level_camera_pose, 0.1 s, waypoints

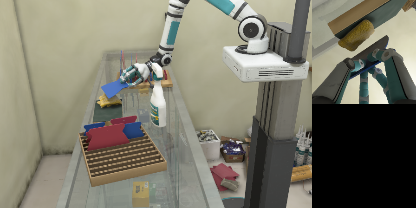R -183 559 1561, -85 41 -34, -38 -91 -15, 0, tips 0 -7 146, 24 -8 145, 6 7 143, -5 7 143, -25 -8 145. Base. Camera 696, -1 40 92, 100 2 0
R454640640415541466462409485000t500500500i500500500m500500500r500500500l500500500 B500500500

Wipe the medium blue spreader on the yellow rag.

Rt500514492i501503500m491490492r509490492l500503499
